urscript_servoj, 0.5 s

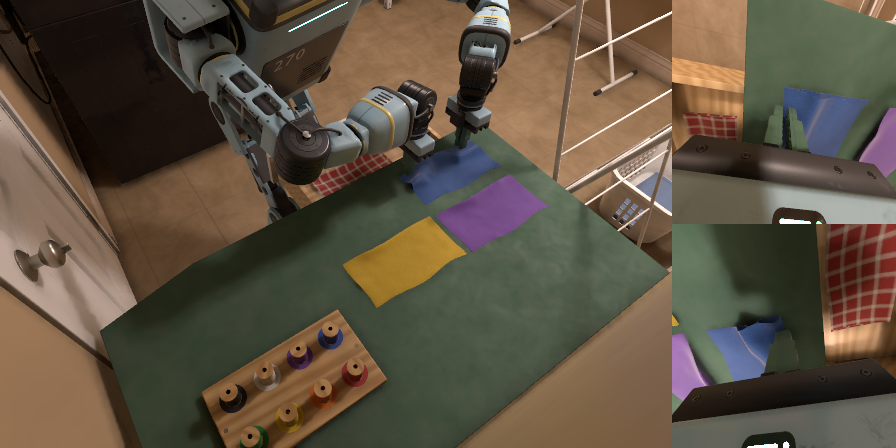R joints 102 4 -94 94 70 -86 11, 427 59 814, 9 -1 -100, -98 17 -9, 0. L joints 96 53 -87 115 70 -80 -38, 459 236 813, 8 -2 -100, 98 -19 9, 6. Torso joints 408. Base. Camera 859 -602 1645, -42 40 -81, 68 73 0
servoj([1.7740, 0.0707, -1.6466, 1.6375, 1.2189, -1.5064, 0.1964]) # right
rq_move(255) # right
servoj([1.6809, 0.9177, -1.5117, 1.9989, 1.2191, -1.3996, -0.6617]) # left
rq_move(240) # left
set_torso([0.408])
set_base([0.000, 0.000, 0.0000])

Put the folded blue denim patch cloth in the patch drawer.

servoj([1.7945, 0.0719, -1.6464, 1.6472, 1.2405, -1.5089, 0.2020]) # right
rq_move(252) # right
servoj([1.6920, 0.9203, -1.5040, 2.0076, 1.2288, -1.4138, -0.6595]) # left
rq_move(251) # left
set_torso([0.410])
set_base([0.000, 0.000, 0.0003])
